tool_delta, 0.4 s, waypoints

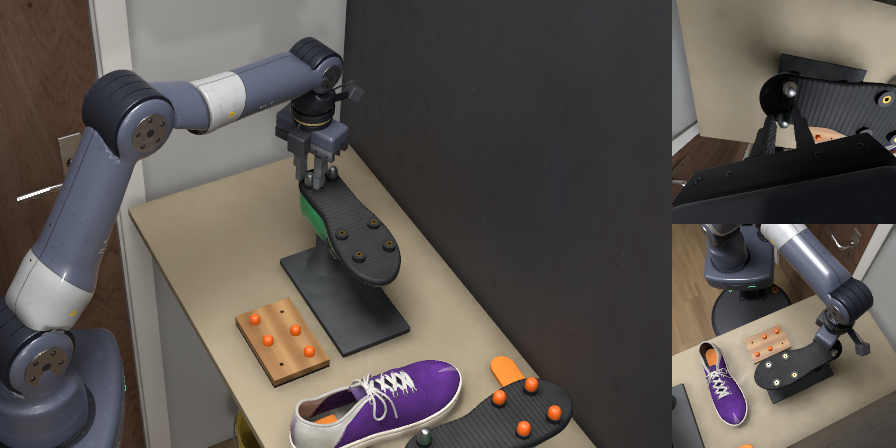R 11 1232 1371, 0 100 0, 82 0 -57, 25. Camera 1442, 3 70 72, 100 -4 0

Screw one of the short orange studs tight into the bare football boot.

R499500493500500499507
